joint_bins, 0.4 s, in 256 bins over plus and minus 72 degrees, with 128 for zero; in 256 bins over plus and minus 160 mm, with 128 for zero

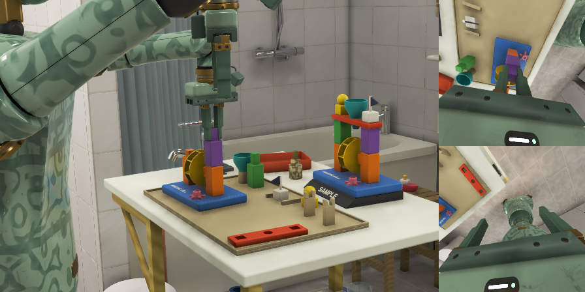R joints 132 10 -90 90 -97 117 -138, 411 13 340, 0 0 -100, 0 -100 0, 110. L joints 120 84 -104 108 133 -117 -2, 414 462 172, 0 0 -100, -90 -43 1, 16. Torso joints 279. Base. Camera 342 -1116 485, 5 98 -21, 100 -6 -4

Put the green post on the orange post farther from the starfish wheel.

128 128 128 128 128 128 128 255 128 128 128 128 128 129 128 84 128 128 128 128
